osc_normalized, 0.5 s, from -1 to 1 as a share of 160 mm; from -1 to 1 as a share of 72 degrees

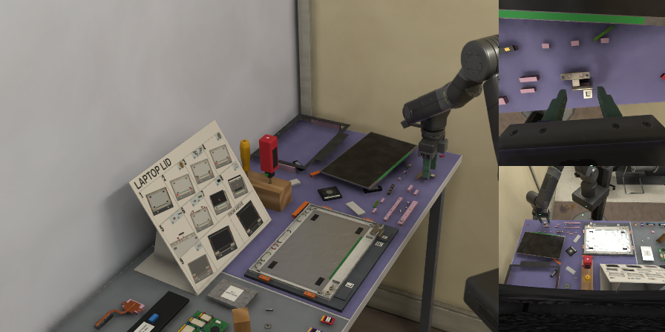R 578 -24 33, 0 0 -100, 62 -78 0, 50. Base. Camera -906 1013 1142, 82 -25 -52, -33 -94 -7

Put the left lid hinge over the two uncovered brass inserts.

[-0.001, -0.004, -0.058, 0.000, 0.000, -0.002, 0.09, 0.000, 0.000, 0.000]
